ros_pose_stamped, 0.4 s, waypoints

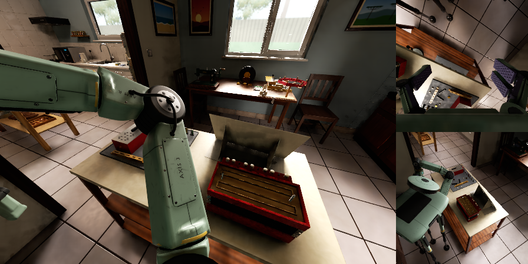R 375 326 343, 0 0 -100, 0 100 0, 120. Base. Camera 242 -11 572, 81 -11 -58, -13 -99 0
pose: {position: {x: 0.3753, y: 0.3261, z: 0.3425}, orientation: {x: 0.000, y: -1.000, z: 0.000, w: 0.000}}
gripper: {position: 0.1199}
base: {forward: 0.0000, left: 0.0000, turn_left: 0.000}

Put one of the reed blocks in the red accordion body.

pose: {position: {x: 0.3758, y: 0.3259, z: 0.3423}, orientation: {x: 0.000, y: -1.000, z: 0.000, w: 0.000}}
base: {forward: 0.0522, left: 0.0685, turn_left: -0.087}
